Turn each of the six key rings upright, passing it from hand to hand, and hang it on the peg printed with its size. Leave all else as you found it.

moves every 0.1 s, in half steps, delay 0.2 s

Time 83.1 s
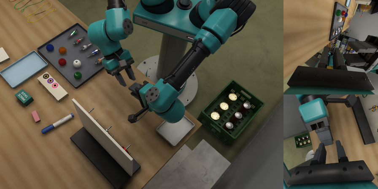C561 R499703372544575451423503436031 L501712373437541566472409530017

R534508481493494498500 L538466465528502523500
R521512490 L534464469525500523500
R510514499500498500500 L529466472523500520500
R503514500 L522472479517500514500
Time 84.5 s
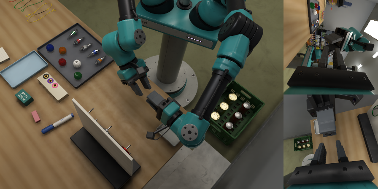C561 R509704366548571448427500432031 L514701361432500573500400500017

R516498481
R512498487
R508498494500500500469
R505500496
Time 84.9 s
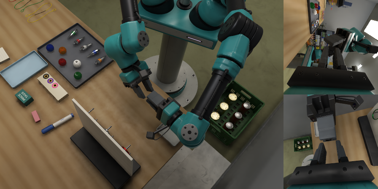C561 R512704363548571448427500432031 L514701361432500573500400500017

hold
hold
R499500498
hold
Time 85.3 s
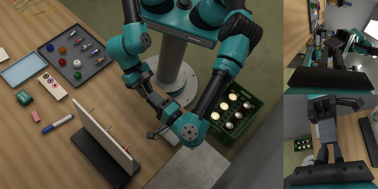C561 R512704362548571448427500432017 L514701361432500573500400501017

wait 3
L501500502501500502513
hold
L500500500
hold
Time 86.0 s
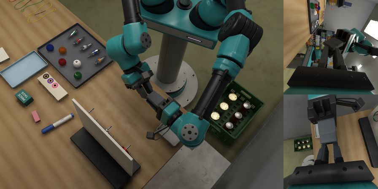C561 R512704362548571448427500432017 L514701361432500573500400500026

R497500503 L503500495
R490498506503504500500 L511500488500500497500
R481498506507510502500 L526502478498498494500
R476498500513518502500 L542502466492496488500
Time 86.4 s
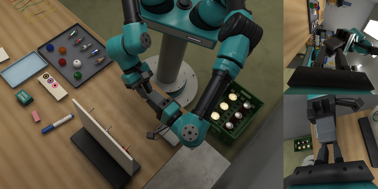C561 R512704362548571448426500432017 L515701360432500573500400500030

R472498495517524504500 L548500470487496482540
R472498492520526504500 L541500486482494476540
R471498491518530506500 L534500500481492472540
R470498489515532505500 L529502507480492470540
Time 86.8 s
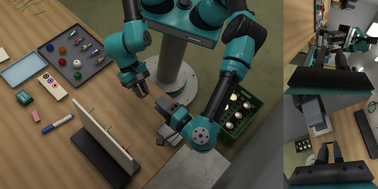C561 R506703362539577449418505444017 L523702354430512571490401507036

R470498489514532507500 L525502510480492470540
R470498489514534507500 L525500510480492470536
R471496488511534507500 L523500512481494472500
R471496488508534509500 L520500512482494473500
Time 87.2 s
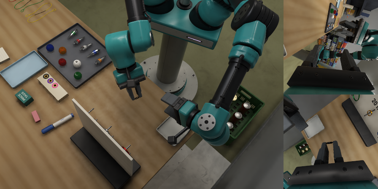C561 R500703360524584452407507465017 L530702355432538563467408520072

R472496489505536509500 L518500508486494478500
R472496489502536509500 L512500505490496485500
R471496488502534509500
R471496488499534508500 L501502502497500497500
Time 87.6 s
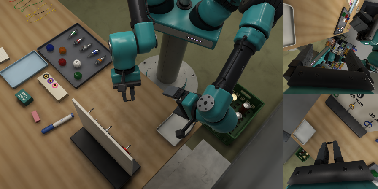C561 R493702357507588453400503491017 L534702357437556554451418528094

R470496489497536508500
R471494491497536508500
R472496489494534508500
R472494489491534508500
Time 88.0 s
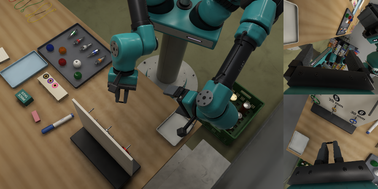C561 R487701355489587453402497517017 L534702358438559553449419530094

R470494489490534506500
R471494488487532506500
R471494488485532507500
R471494488482532507500
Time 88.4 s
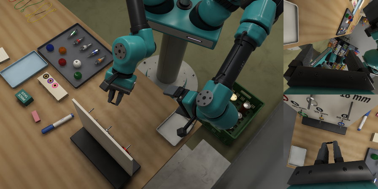C561 R481699352472583452409494542017 L534702358438559553449419530094

R474494488483528504500
R477494491484524503500
R481494493485522505500
R484496493488518505500
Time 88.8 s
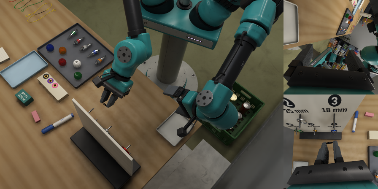C561 R475698350458576450421497561017 L534702358438559553449419530094

R488498495491512502500
R493498498496506501500
hold
R500500500
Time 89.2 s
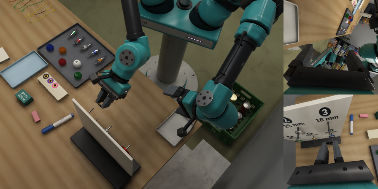C561 R472697349450571450429500570017 L534702358438559553449419530094

hold
hold
R491500492
R482498482
R472500474
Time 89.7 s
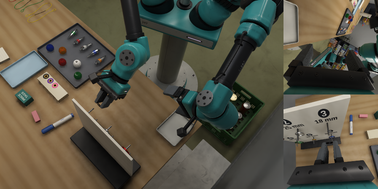C561 R471697348450571450429500570017 L534702358438559553449419530094

R472500471
R476506475
R483508483
R489508491
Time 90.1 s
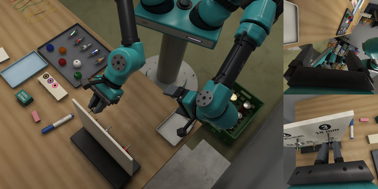C561 R465697343450571450429500570017 L534702358438559553449419530094

hold
hold
hold
hold
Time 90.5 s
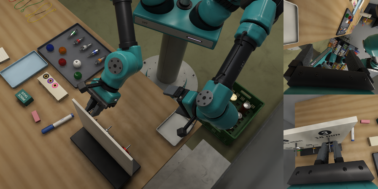C561 R464698341450571450429500570017 L534702358438559553449419530094

hold
R500500500500500500512
hold
hold
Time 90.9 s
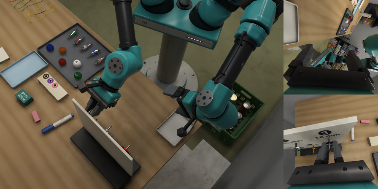C561 R464698342450571450429500570018 L534702358438559553449419530094

hold
R503500503
R509500508
R520498517
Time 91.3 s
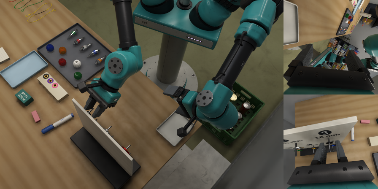C561 R464698342450571450429500570029 L534702358438559553449419530094

R534498534
R549500545500500500540
R566496546500500500540
R577494544500500500540
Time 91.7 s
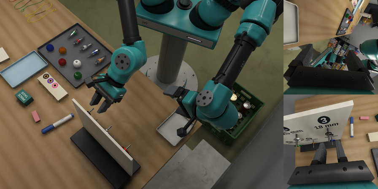C561 R471698348450571450429500570029 L534702358438559553449419530094

R572494538500500500540
R563496530502500499540
R542496519502502499538
R525496510
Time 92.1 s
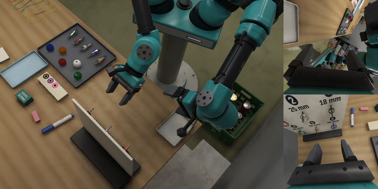C561 R487697357450571450429500570065 L534702358438559553449419530094

R510500505500500500500
hold
hold
R500500500
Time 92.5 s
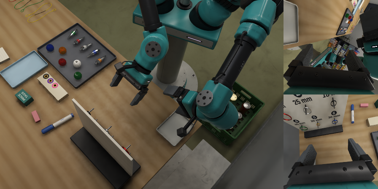C561 R490697358450571450429500571094 L534702358438559553449419530094

hold
hold
hold
hold
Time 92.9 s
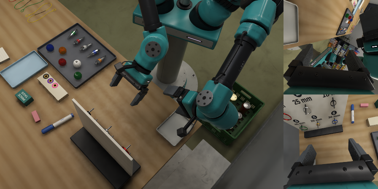C561 R490697358450571450429500571094 L534702358438559553449419530094

hold
hold
hold
hold
